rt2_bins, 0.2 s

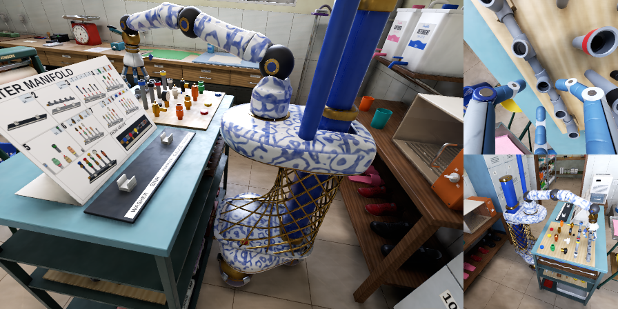R 708 -217 888, 12 -4 -99, -50 86 -10, 56, tips 0 -36 146, 31 18 147, -31 18 147. Base. Camera 99 754 1235, 9 -81 -58, -99 -16 6

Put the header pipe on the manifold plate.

0 128 128 125 128 128 128 157 128 129 128 127 127 128 129 127 128 128 128 128
